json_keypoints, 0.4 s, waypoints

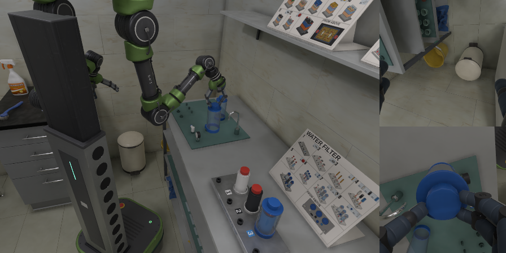R 457 -404 286, 1 0 -100, -60 80 0, 34, tips 0 -26 145, 12 27 146, -12 23 146. L 301 255 236, 40 -17 -90, -51 78 -37, 126, tips 0 75 145, 12 -74 147, -12 -74 147. Base. Camera -602 -806 883, 74 38 -56, 48 -88 4
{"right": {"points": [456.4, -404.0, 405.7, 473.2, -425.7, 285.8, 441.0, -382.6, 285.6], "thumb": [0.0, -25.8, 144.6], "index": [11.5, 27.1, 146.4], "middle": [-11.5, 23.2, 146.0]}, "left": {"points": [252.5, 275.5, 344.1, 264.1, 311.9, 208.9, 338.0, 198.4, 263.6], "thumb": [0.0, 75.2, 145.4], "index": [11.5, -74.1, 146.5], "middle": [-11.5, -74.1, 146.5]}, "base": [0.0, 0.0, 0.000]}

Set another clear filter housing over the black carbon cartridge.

{"right": {"points": [339.9, -521.5, 442.5, 345.3, -540.5, 322.6, 333.6, -503.4, 322.5], "thumb": [0.0, -8.8, 138.6], "index": [11.5, 9.6, 141.3], "middle": [-11.5, 12.1, 143.0]}, "left": {"points": [252.3, 275.3, 344.1, 264.0, 311.9, 209.0, 337.9, 198.4, 263.6]}, "base": [-0.1, 0.0, 0.000]}
